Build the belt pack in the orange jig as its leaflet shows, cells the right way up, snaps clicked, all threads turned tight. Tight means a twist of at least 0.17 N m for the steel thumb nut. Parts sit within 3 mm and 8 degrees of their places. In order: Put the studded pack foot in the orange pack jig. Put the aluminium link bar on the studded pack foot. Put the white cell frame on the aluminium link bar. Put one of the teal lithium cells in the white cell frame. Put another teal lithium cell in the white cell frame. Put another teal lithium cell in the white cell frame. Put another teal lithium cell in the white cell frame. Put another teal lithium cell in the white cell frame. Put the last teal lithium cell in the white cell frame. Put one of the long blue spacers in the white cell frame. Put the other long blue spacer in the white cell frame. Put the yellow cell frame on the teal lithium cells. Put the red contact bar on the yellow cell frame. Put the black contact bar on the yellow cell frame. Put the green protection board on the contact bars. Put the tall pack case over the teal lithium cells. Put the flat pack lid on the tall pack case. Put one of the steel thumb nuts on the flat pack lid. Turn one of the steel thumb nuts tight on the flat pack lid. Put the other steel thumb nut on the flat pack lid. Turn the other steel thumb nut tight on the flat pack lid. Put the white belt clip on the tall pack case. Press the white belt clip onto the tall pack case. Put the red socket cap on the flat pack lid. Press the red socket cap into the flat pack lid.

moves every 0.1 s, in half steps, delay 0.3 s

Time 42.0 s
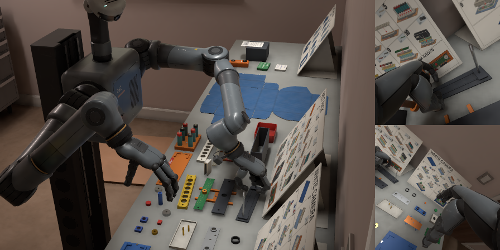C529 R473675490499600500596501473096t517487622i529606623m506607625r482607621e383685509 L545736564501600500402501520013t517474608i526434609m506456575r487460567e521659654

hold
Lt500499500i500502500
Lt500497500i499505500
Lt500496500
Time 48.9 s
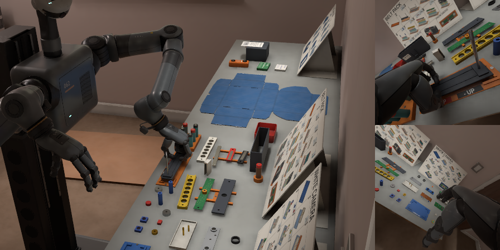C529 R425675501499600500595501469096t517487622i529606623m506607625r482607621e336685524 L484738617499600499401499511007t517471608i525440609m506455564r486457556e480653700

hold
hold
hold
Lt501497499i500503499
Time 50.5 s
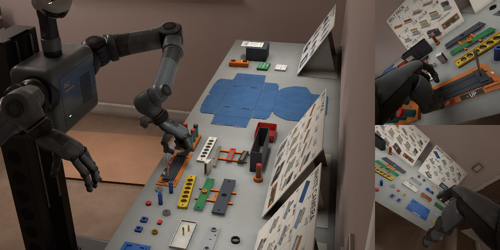C529 R425675501499600500595501469096t517487622i529606623m506607625r482607621e336685524 L485729617498600498401499510010t517473608i526435609m506457573r487459564e480649701

L570488521501496498500
L589496527501494498500
L598500532501494498500
L594506531501494498500
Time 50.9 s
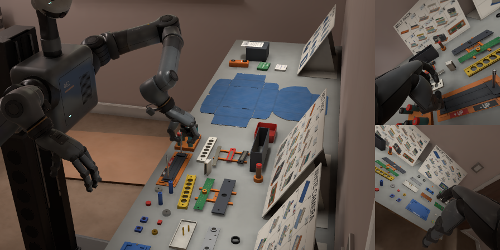C529 R424675501499600500595501469096t517487622i529606623m506607625r482607621e336685524 L493720619499600499400499509011t517473608i526435609m506456575r487460566e478644706

L581512525501496498500
L560526518501496498500
L541540513
L521546507
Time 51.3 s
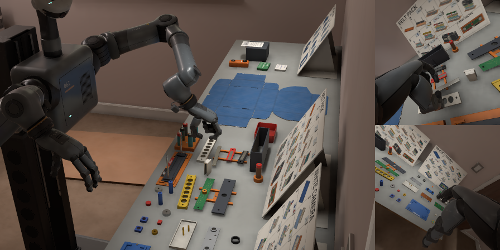C529 R425675501499600500595501469096t517487622i529606623m506607625r482607621e336685524 L512721626499600500400499505011t517473608i526435609m506456575r487460566e476645711

L509542502
L502526501
hold
hold
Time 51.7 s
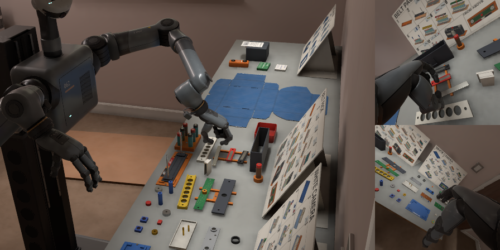C529 R425675501499600500595501469096t517487622i529606623m506607625r482607621e336685524 L520730628500600501400500504011t517473608i526435609m506456575r487460566e477649711

hold
hold
L501518498500498503500
L501538498
L498542499500498503500
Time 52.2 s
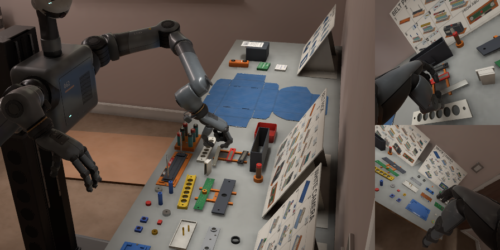C529 R425675501499600500595501469096t517487622i529606623m506607625r482607621e336685524 L520732628500600500400500504011t517473608i526435609m506456575r487460566e477650710

L500534500
L500520500
hold
hold
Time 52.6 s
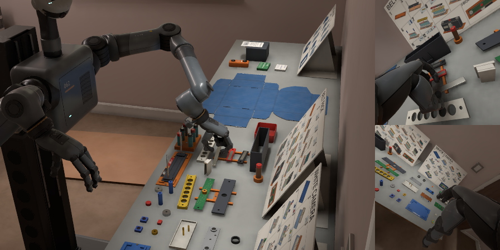C529 R425675501499600500595501469096t517487622i529606623m506607625r482607621e336685524 L520738628498600501400498503011t517473608i526435609m506456575r487460566e478653709

Lt500497500i500503500
Lt500495500i499505500
Li499505500
Li499505500
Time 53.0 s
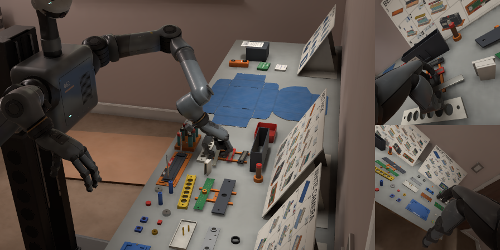C529 R425675501499600500595501469096t517487622i529606623m506607625r482607621e336685524 L520740628498600501400498503011t517473608i526435609m506456575r487460566e479655708

Li499505500
Lt500499500i499505500
Lt500497500i499505500
Lt500500499i500501499
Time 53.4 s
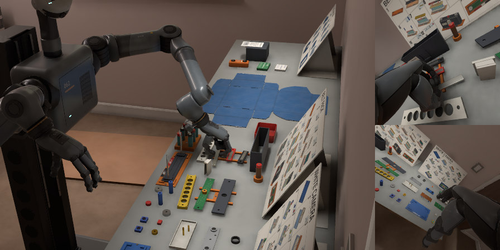C529 R425675501499600500595501469096t517487622i529606623m506607625r482607621e336685524 L520740628498600501400498502003t517468608i525441609m506456575r487460566e479655708

Lt501497498i500503497m500500498r500500499
Lt501494497i500505496m500500497r500500497
hold
L500490500t501493497i499507497m500500497r500500497
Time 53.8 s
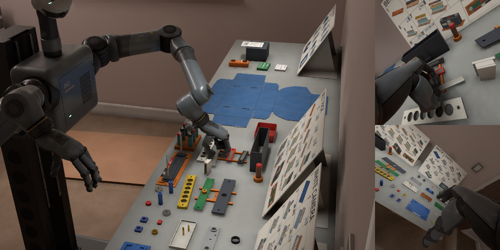C529 R425675501499600500595501469096t517487622i529606623m506607625r482607621e336685524 L520740628498600501400498502002t517468608i525444610m506456575r487460566e478655708

L500478500m500500497r500500497
L500458500m500500497
L498446499m500500497r500500497
L495440496
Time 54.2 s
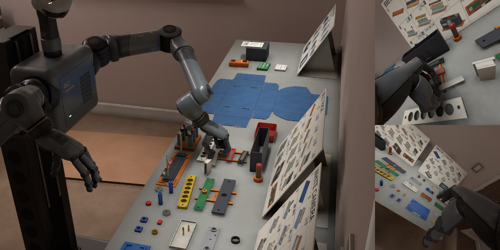C529 R425675501499600500595501469096t517487622i529606623m506607625r482607621e336685524 L520739628498600501400498502002t517468608i525444609m506456571r487460563e478654708

L488444490m500500497r500499497
L475460480500502500500
L463474467500504500500m500500497r500499498
L441490452500504500500
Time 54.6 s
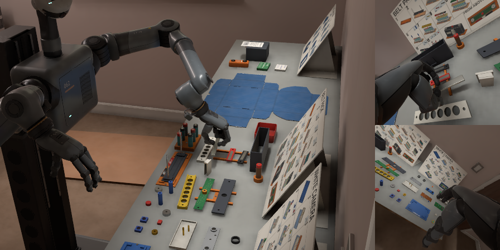C529 R425675501499600500595501469096t517487622i529606623m506607625r482607621e336685524 L520728627498600501400498502002t517468608i525444610m506456568r487460559e477650710

L426498439500504500500
L423500437501506498500m500499499r500499499e513494440
L425500443500506497500
L428500464498504499500
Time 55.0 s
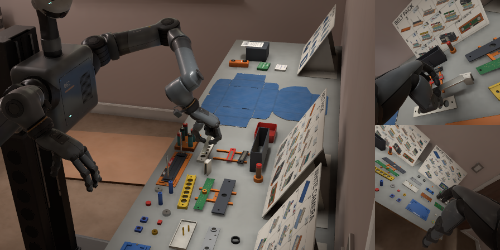C529 R425675501499600500595501469096t517487622i529606623m506607625r482607621e336685524 L512723621498600500400498505002t517468608i525444610m506456565r487458557e478647707

L430502484500504500500
L436506502
L446514512500502500500
L461528512
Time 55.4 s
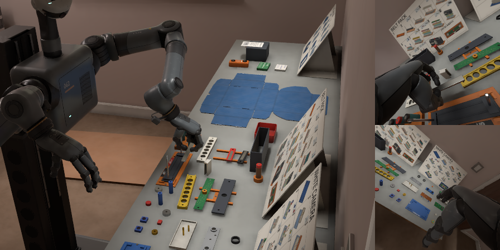C529 R424675501499600500595501469096t517487622i529606623m506607625r482607621e336685524 L494723609500600500400500508002t517468608i525444610m506455564r486458556e480646696

L476542507500502500500
L489548504
L496546502
L500526500
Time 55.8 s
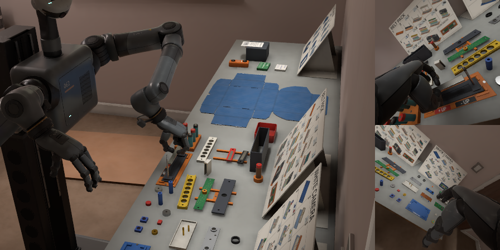C529 R424675501499600500595501469096t517487622i529606623m506607625r482607621e336685524 L484727611500600500400500510002t517468608i525444610m506455564r486458556e480647694

L500508500
hold
hold
hold
